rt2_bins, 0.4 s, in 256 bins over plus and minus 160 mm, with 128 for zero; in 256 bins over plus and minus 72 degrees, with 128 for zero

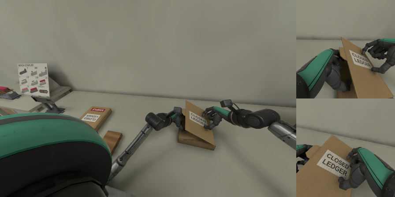R 561 84 71, -20 49 -85, 93 38 0, 41, tips 15 8 117, 15 85 118, 6 43 75, -10 40 66, -21 39 60. L 511 157 58, 38 -61 -70, -87 -48 -5, 43, tips 9 -7 117, 15 -86 118, 6 -44 75, -10 -40 66, -22 -39 60. Base. Camera 133 58 494, 59 56 -59, 64 -77 -9

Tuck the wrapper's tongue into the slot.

0 127 130 126 128 128 128 146 128 128 128 128 128 128 128 128 128 128 128 128 128 128 128 115 138 134 133 115 153 145 132 126 128 128 128 128 128 128 128 128 128 128 128 128 128 128 128 128
